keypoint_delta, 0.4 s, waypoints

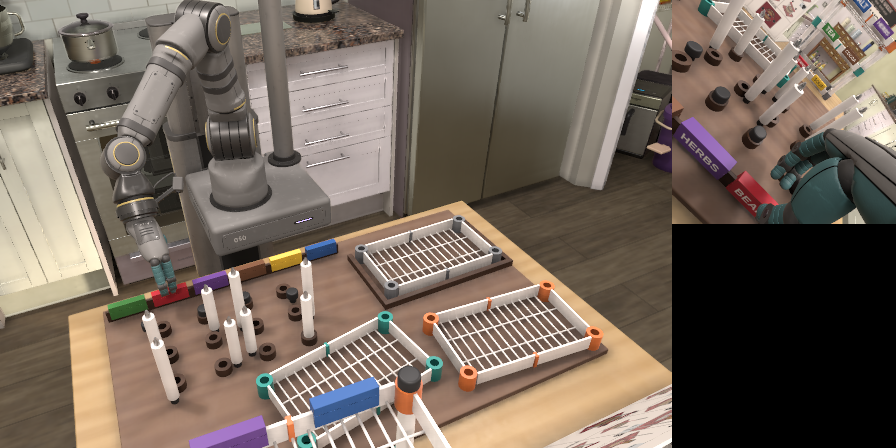R -307 601 700, 0 100 0, 40 0 -91, 24, tips 13 21 105, 20 58 106, 5 58 105. Base. Camera 663, -2 57 82, 100 3 0

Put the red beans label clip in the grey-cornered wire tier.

R501521500506501488495501512t500506500i500491500m500492500 B500500500
